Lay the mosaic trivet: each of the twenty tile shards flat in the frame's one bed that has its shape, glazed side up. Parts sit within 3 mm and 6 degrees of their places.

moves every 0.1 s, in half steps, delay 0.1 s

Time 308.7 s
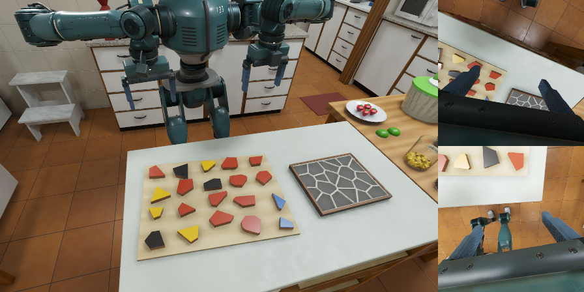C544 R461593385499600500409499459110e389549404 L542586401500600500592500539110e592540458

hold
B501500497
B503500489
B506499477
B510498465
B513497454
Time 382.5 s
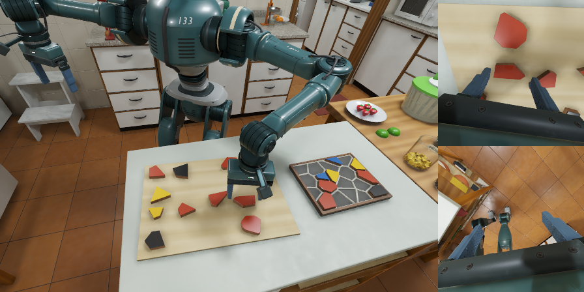C544 R382593405499600500407499536110e345549469 L529632330500600499400500504074e583564382

L501530499
L501520499
L500508500499500501497
hold
L501500501500500500497
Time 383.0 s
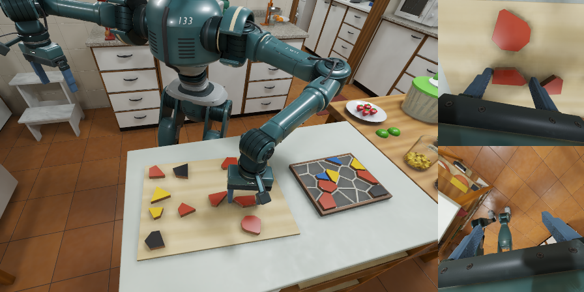C544 R382593405499600500407499536110e345549469 L529637330500600499400500504071e583565382

hold
L500500500500500500497
hold
L500500500500500500497
hold
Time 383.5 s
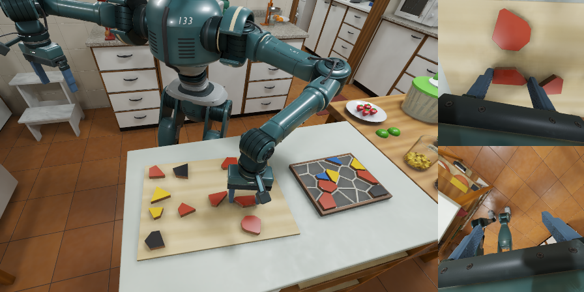C544 R382593405499600500407499536110e345549469 L529637330500600499400500504063e583565382

L500500500500500500497
hold
L500498500
L500488500
L501474501
L511460506500502500500
L525452512500506500500
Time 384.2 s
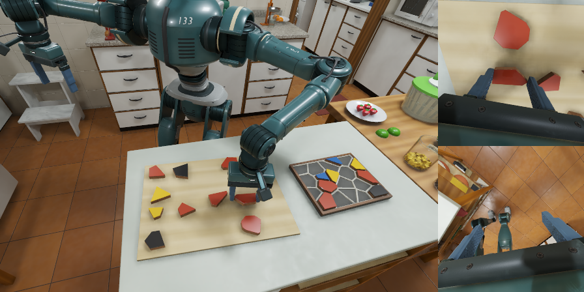C544 R382593405499600500407499536110e345549469 L530632331500600499400500504063e584564384

L548454524500512500500
L571464534501516499500
L592478545501520499500
L603488551500522500500
L610496555500524500500
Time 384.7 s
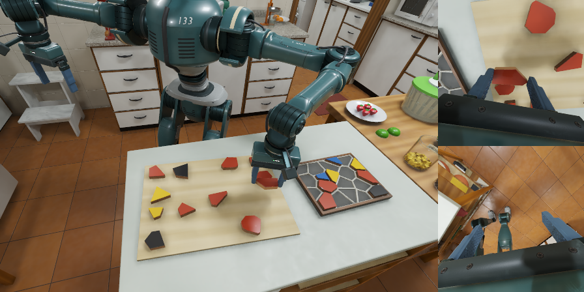C544 R382593405500600500407499536110e345549469 L550624340500600499402500519063e596561401

L612500554501526501500
L612502554503526500500e533498593
L612500554501524499500e526500591
L612502554500524500500e518502588
L612504554500526500500e511498584
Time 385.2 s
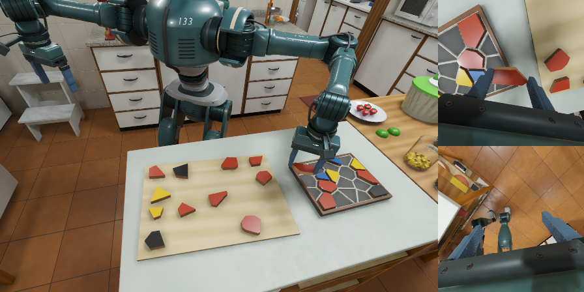C544 R382593405499600500407499536110e345549469 L580624354500600499409500541063e604560426

L610510555501526499500e505498575
L606516551501524499500
L581524539500518500500
L550526524500512500500
L522518512
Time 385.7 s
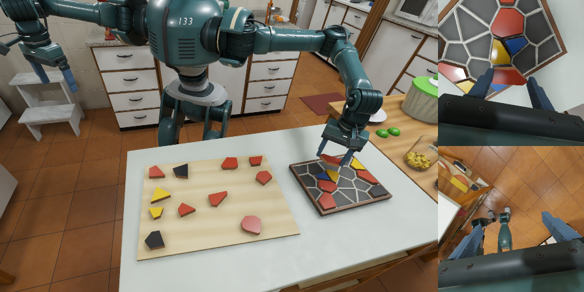C544 R382593405499600500407499536110e345549469 L604629366499600500418500557063e605560440

hold
hold
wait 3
L499498499
hold
L499500499
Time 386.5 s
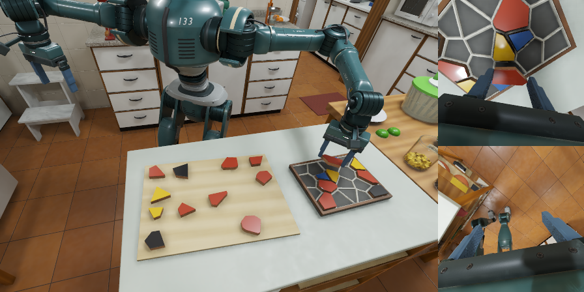C544 R382593405499600500407499536110e345549469 L604629366500600500418500558063e605560440

hold
hold
L501508501499502499500
L501516501
L501520501
L501520499
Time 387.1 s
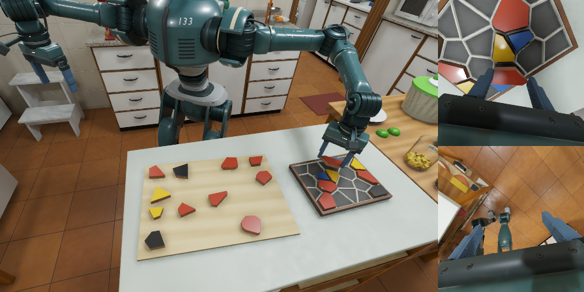C544 R382593405499600500407499536110e345549469 L604632366500600499419501558063e605559440

L501520499
L500516500
hold
L500502500499500499506
hold
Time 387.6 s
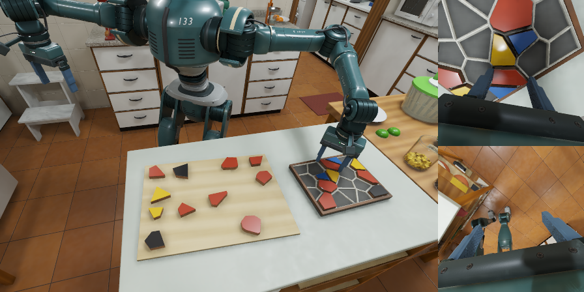C544 R382593405499600500407499536110e345549469 L605635366501600499419501558063e605559439

hold
hold
hold
L500490500
L497478500e501506507
L489468497500496500500
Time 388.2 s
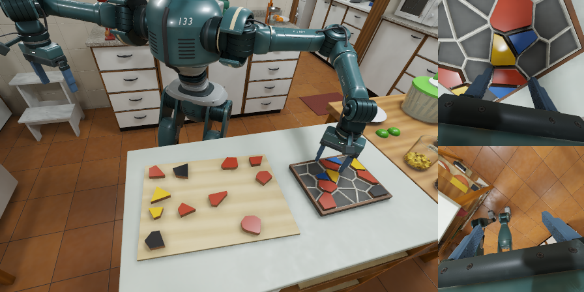C544 R382593405499600500407499536110e345549469 L605634366501600499419501558069e605560440

L475468491500492500497
L447472482501486501500
L423478471501478501500
L401486462500472500500
L386492459500468500500e499508435
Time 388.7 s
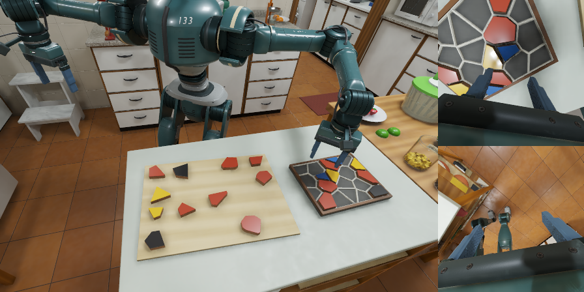C544 R382593405499600500407499536110e345549469 L594627362501600499413501549066e605559437

L379496457501464501500
L381500456501464501500
L381500456500464500500
L381500456500464500500
L381500456500464500500
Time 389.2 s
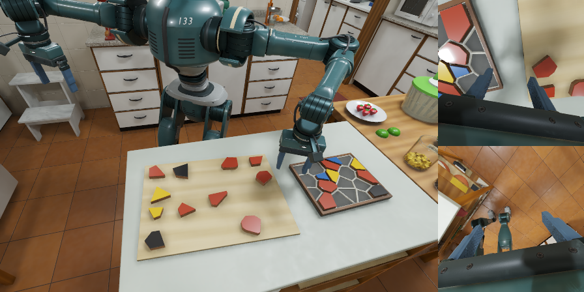C544 R382593405499600500407499536110e345549469 L560626350501600500401501517066e600561410

L381500456501464501500
L379500457500464503500
L378502456499464501500
L379506455500464500500e423502405
L387512456500466500500e419500415
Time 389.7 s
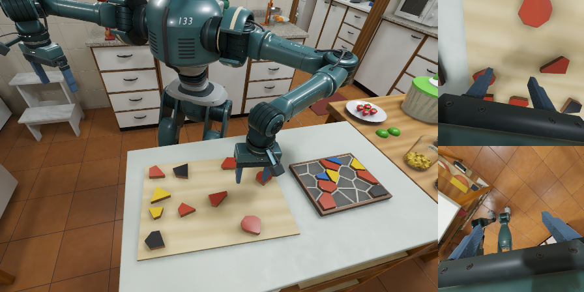C544 R382593405499600500407499536110e345549469 L527627338500600500401500484066e583563383

L414518468499476501500
L447520482499484501500
L478512491
L494504497500498500500
L500502500
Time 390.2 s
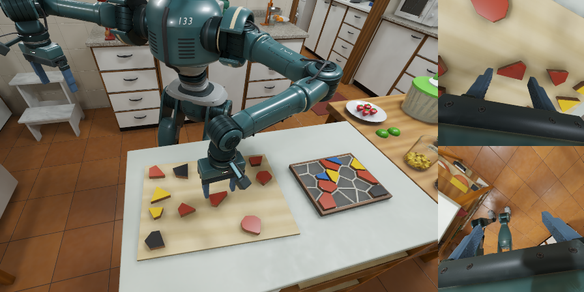C544 R382593405499600500407499536110e345549469 L511630333500600500405500468066e573564374

hold
L500500500
hold
hold
L503498500
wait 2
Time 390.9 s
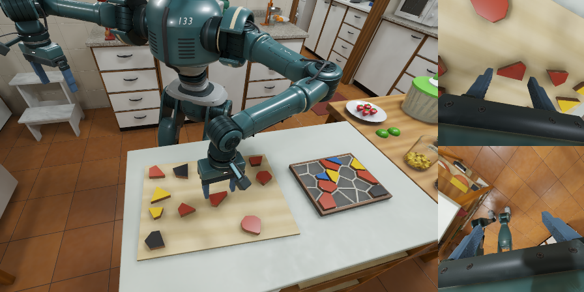C544 R382593405499600500407499536110e345549469 L511630333500600500405500468066e573564374

hold
L500512500499500499500
L499524501
L499530501
L500526500
L500516500499500501500
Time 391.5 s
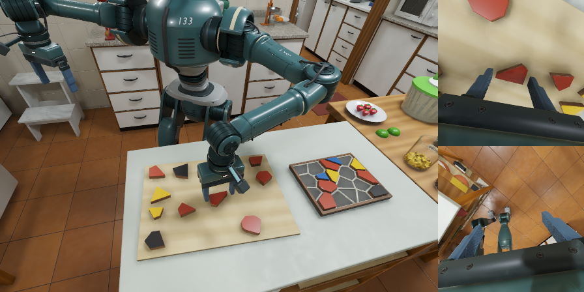C544 R382593405499600500407499536110e345549469 L511636333501600500405501468066e573566374

L499506499499500501497
hold
L500500500500500500497
hold
L500500500500500500497
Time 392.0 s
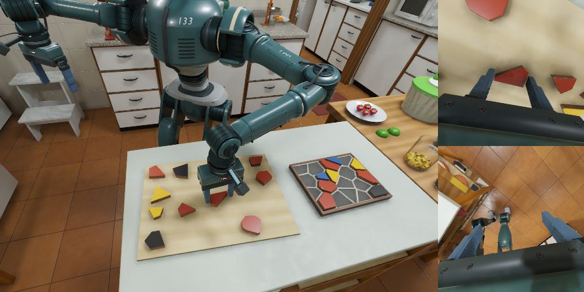C544 R382593405499600500407499536110e345549469 L511636333500600499405500468060e573566374

hold
L500500500500500500497
hold
L500498500
L500486500500500500497
L501474501
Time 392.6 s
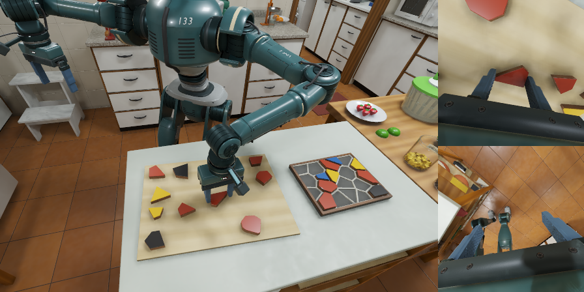C544 R382593405499600500407499536110e345549469 L511636333500600499405500468055e573566374

L510462504
L525454509
L550456518
L573466527
L594480535
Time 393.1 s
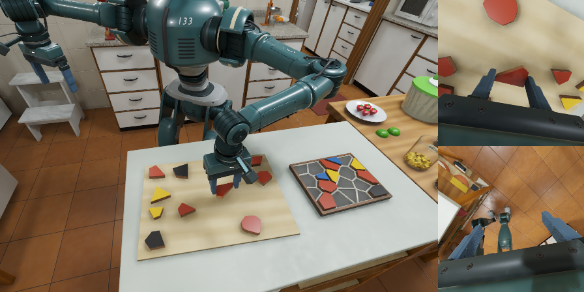C544 R382593405499600500407499536110e345549469 L516627335500600499405500468055e578563378

L608490541
L613496544
L613500544
L612500542501502499500
L612500542
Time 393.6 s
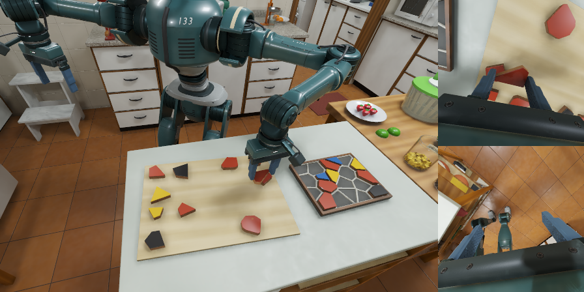C544 R382593405500600500407499536110e345549469 L544624345500600499405500468055e596561401

L612500542e533498596
Re499504501 L612500542e525502595
L612500542501500501500e518502588
L614500541e512498582
L615502542e507498577
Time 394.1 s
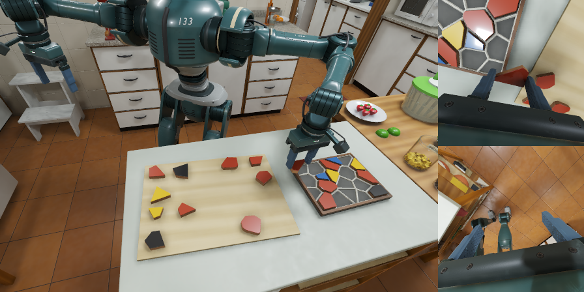C544 R382593405499600500407499536110e345549469 L578624357500600500405500469055e604561430

L614500541e503500567
L612500542e499500557
L614504541e499500545
L614510541e498500538
L608516541500502500500e499500525
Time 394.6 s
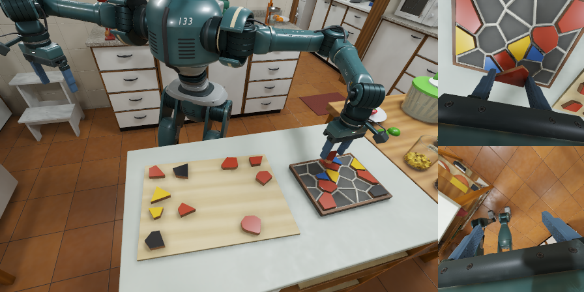C544 R382593405499600500407499536110e345549469 L608624368500600500405500469055e604561444

L581520530e500500514
L552522520e501502504
L524514508e497504503
L507504502
hold
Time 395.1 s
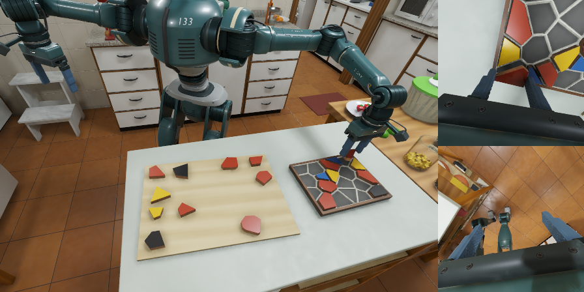C544 R382593405499600500407499536110e345549469 L624629374499600500405500470055e604561446

hold
hold
hold
hold
L497500500
hold
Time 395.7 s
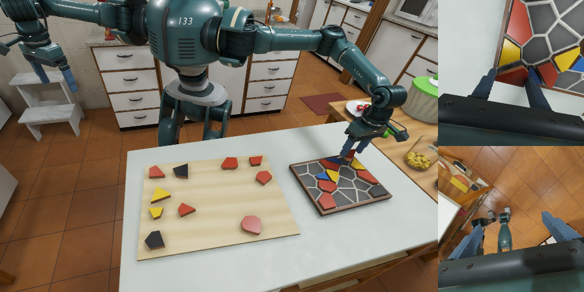C544 R382593405499600500407499536110e345549469 L624629374500600500405500470055e604561446

hold
hold
L503508500499500499500
L504516502497498497500
L503520500
L500518500
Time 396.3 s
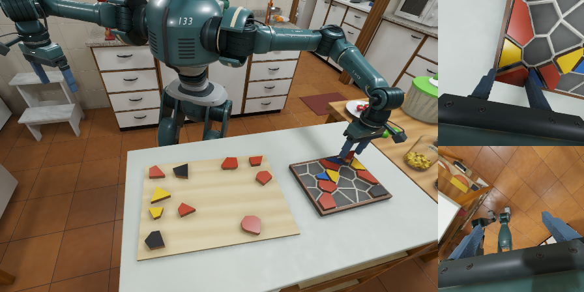C544 R382593405499600500407499536110e345549469 L624631374501600499405501469055e604562447

L499516499
L500512500
hold
L500502500500500500506
hold
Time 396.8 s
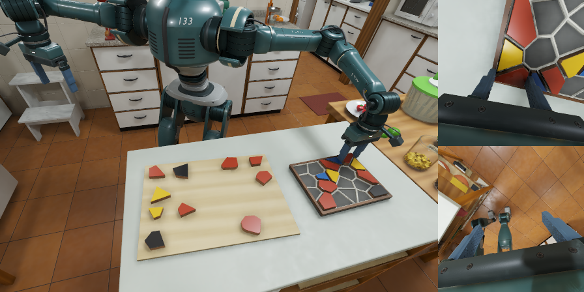C544 R382593405499600500407499536110e345549469 L624634374501600499405501469059e604562446

hold
hold
hold
L500490500
L499478499
L489472497
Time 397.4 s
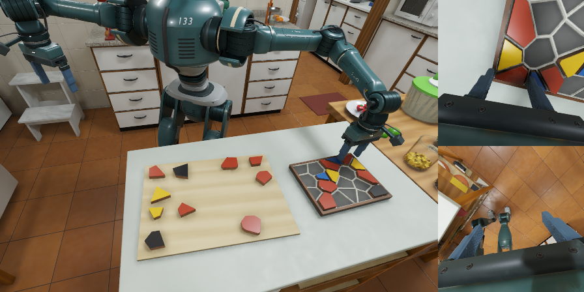C544 R382593405499600500407499536110e345549469 L624633374501600499405501469061e604562446

L475474494
L449478487500496500500e500500500
L427482481501494499500e500502494
L404488472500494500500e502502484
L390494469501492501500e504500472
